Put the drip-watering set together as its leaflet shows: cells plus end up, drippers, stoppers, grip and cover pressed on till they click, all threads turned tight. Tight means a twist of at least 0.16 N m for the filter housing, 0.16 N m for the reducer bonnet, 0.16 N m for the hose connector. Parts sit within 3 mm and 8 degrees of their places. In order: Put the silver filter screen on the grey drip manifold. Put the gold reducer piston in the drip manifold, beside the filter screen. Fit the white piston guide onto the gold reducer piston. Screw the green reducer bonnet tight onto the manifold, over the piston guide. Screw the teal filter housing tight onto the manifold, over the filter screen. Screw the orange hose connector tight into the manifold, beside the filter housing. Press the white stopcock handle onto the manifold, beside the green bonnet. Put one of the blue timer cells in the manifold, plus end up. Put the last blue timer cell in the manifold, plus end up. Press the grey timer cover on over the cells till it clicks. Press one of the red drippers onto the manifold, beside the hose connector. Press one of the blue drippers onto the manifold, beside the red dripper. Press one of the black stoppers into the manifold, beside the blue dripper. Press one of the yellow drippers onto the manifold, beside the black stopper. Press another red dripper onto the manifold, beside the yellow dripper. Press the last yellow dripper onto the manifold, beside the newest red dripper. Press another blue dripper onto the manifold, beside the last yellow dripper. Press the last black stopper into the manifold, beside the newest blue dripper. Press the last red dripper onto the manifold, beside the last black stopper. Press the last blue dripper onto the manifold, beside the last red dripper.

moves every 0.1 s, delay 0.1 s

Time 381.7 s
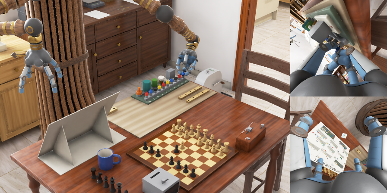C529 R368736705500600500570500571195t500390679i609500679m500609679r391500679e270677738 L557804864471546416517589543000t500483653i518499682m500524611r482499682e524705865

hold
hold
hold
hold
Lt500497496i504500500r496500500
hold
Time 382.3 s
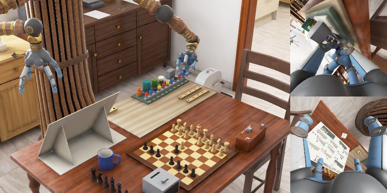C529 R368736705500600500570500571195t500390679i609500679m500609679r391500679e270677738 L557805864471546416517589543000t500483653i518499682m500524612r482499682e524705865

Li504500500r496500500
Lt500497496i504500500m500502501r496500500
Lt500497495i504501500r496501500
Lt500496495i504501500r496501500
Li504501500r496501500
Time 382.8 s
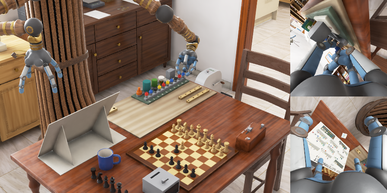C529 R368736705500600500570500571195t500390679i609500679m500609679r391500679e270677738 L557805864471546416517589543000t500483650i524499682m500524611r476499682e524705865

Li504500500r496500500
Lt500497497i504500500r496500500
Lt500497498i504500500r496500500
Lt500497498m500501502
Lt500497498i501500499m500501502r499500499
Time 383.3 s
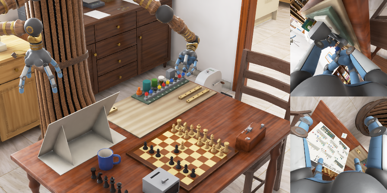C529 R368736705500600500570500571195t500390679i609500679m500609679r391500679e270677738 L557805864471546416517589543000t500483652i529500682m500525611r471500682e524705865

Lt500497499
L500499502t500497499i499500498r501500498
L501497505i498500498r502500498
L502494508t500496495r502500498
L503492510t500497496
L503491512t500497496e506495508
